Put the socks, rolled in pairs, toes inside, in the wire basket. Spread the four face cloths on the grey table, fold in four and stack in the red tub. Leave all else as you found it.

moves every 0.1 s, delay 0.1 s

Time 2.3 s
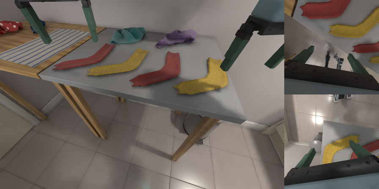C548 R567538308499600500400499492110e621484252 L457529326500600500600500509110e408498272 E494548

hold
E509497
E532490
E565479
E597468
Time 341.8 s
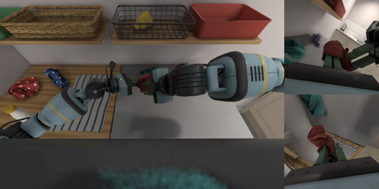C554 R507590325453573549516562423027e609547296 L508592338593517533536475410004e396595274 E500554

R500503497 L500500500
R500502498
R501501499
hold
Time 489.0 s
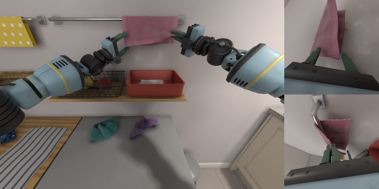C530 R539500394439473574500594534005e610539290 L485509406562463569501588547069e414540301 E500530

hold
hold
hold
L500500500499500500493
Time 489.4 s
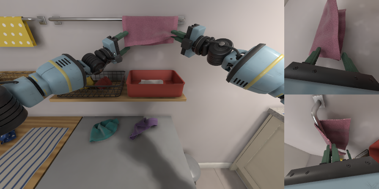C530 R539500394439473574500594534005e610539290 L486509407562463569501588547069e415539301 E500530

L500499499499500500484
L500498498
L500498498500500501490
L500497498500500500491
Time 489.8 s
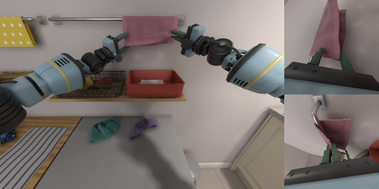C530 R539500394439473574500594534005e610539290 L486508406562463569500589546046e415539301 E500530

L500496497500500500492
L500496497
L499494497501500500490
L500495496
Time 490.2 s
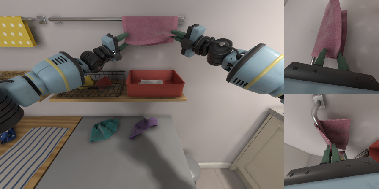C530 R539500394439473574500594534005e610539290 L485506405562463569500588547028e414538301 E500530

L500496496500500500492
L500496497
L500496497500500500492
L500496497
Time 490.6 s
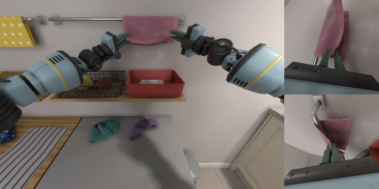C530 R539500394439473574500594534005e610539290 L485504403562463569500588547011e413538300 E500530

L500497498500500500495
L500498499500500500495
hold
L500499500
hold
